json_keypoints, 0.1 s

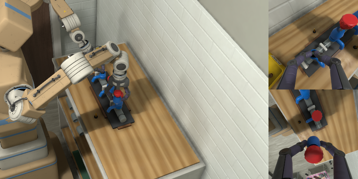R 452 -241 229, 0 0 -100, 89 -46 0, 31, tips 0 -23 145, 0 24 146. L 492 47 128, 45 -36 -82, -61 -79 0, 3, tips 0 9 145, 0 -10 146. Base. Camera -41 -1224 1512, 34 58 -74, 91 -41 10
{"right": {"points": [452.3, -240.9, 348.9, 429.5, -229.0, 229.0, 474.5, -252.4, 228.8], "thumb": [0.0, -23.4, 145.2], "index": [0.0, 23.9, 145.8]}, "left": {"points": [438.0, 90.2, 226.0, 485.4, 38.4, 128.1, 499.3, 56.2, 128.0], "thumb": [0.0, 9.4, 145.4], "index": [0.0, -9.7, 146.0]}, "base": [0.0, 0.0, 0.000]}

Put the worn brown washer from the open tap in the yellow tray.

{"right": {"points": [452.2, -240.9, 349.1, 436.1, -232.5, 229.1, 467.9, -249.0, 229.0], "thumb": [0.0, 14.0, 124.6], "index": [0.0, -28.0, 111.0]}, "left": {"points": [437.8, 89.4, 231.6, 486.0, 38.6, 133.6, 498.4, 54.6, 133.5], "thumb": [0.0, 1.1, 142.3], "index": [0.0, 2.3, 140.8]}, "base": [0.0, -0.1, 0.000]}
